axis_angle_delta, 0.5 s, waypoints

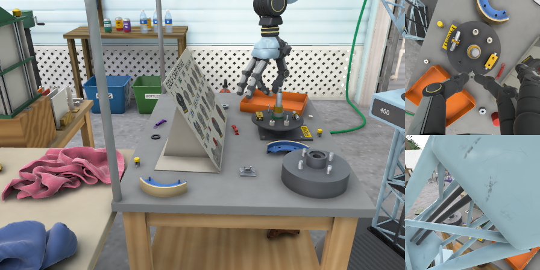R 455 -301 146, 0 13 -99, 100 0 0, 10, tips 0 -20 176, 30 100 174, 0 14 177, -30 100 173. Base. Camera 1135 708 555, -35 -83 -44, -92 39 -1

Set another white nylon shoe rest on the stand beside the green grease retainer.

position: 0.0 0.0 -2.0; rotation: 0.00 0.00 -1.00 2.0; gripper: 0.0; thumb: 0.0 0.3 -0.1; index: 0.0 0.6 -0.4; middle: 0.0 -0.4 -0.2; ring: 0.0 0.6 -0.3
base: 0.0 0.0 0.0
